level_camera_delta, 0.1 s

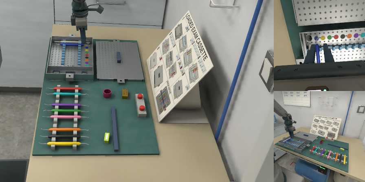R -154 886 1507, 11 99 1, 11 0 -99, 20. Base. Camera 949, 6 61 79, 99 -10 0

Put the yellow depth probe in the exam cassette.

R504486453500500501500 B500500500
